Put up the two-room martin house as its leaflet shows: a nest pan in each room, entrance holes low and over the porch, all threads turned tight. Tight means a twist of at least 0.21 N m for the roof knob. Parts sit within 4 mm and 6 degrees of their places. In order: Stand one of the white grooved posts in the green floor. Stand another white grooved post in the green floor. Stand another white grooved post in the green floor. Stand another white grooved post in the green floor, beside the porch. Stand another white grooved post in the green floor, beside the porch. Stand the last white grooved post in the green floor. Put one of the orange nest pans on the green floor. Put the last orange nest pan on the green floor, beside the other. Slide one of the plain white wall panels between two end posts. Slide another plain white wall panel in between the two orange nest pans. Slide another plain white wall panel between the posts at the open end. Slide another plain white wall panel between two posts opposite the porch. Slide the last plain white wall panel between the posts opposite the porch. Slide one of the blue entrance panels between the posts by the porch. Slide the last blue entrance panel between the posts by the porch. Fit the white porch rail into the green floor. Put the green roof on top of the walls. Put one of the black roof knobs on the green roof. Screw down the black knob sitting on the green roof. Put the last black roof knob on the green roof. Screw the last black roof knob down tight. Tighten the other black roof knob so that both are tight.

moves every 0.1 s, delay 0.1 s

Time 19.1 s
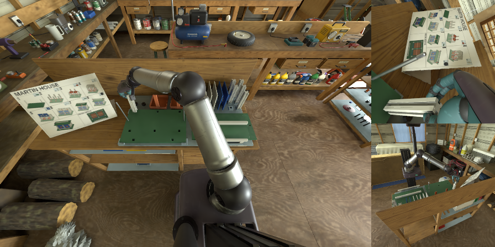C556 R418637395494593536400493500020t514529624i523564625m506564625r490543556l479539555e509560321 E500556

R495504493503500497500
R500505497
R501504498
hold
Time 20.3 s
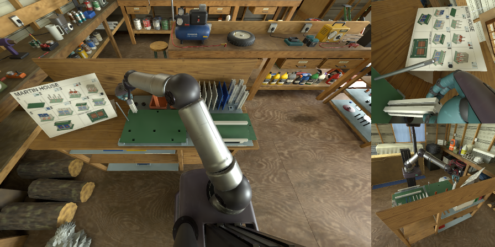C556 R416639393498592540400497500022t514527624i523564626m506565625r490543556l479539556e505560318 E500556

Rt501494500r500498506
Rt501497500i500504500r500499504l501499502
Rr500497504l501500502
R501493499r500498504
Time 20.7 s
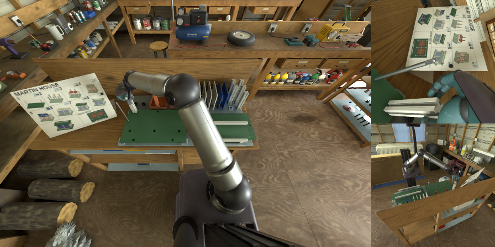C556 R416639393498592540400497500035t514522624i523572625m506572625r490542560l478539557e505560318 E500556

R501483499i500499500l500500502
R503471499r500500502
R506461499r500500502
R520463500e512482489
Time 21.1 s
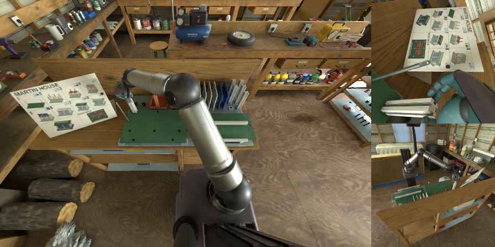C556 R416636393498592540400497500035t515521624i523572625m506572625r490540564l479539559e505558317 E500556

R541476501r500501501
R559490502
R568497503
R570499504501500500500
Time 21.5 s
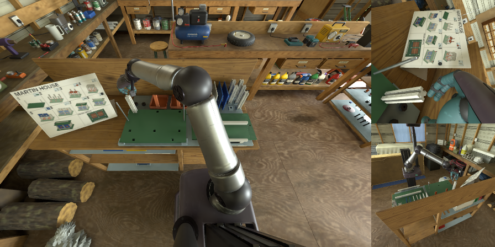C556 R427625393498592540400497500035t515521624i523572625m506572625r490540566l479539560e514550314 E500556

R570499503
R570500502500500499500
R570499502
R570500502e537488491
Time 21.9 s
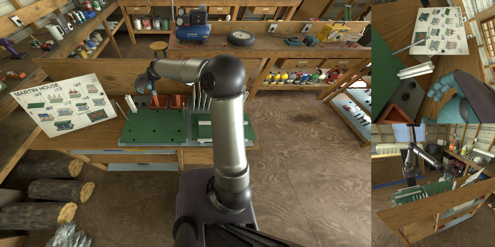C556 R451625395498591541400497500035t515521624i523572625m506572625r490540566l479539560e530544312 E500556

R570499503
R570499503
R570499503500500499500
R571499503
